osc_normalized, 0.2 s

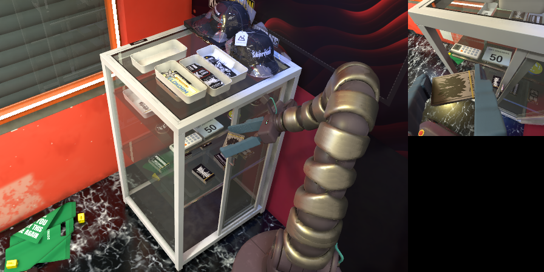R 244 495 447, -37 73 -58, 87 49 6, 98. Camera -498 -210 1417, 47 54 -70, 78 -62 5

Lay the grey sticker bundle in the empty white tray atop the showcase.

[0.009, -0.001, 0.315, -0.087, -0.047, -0.023, -0.52]
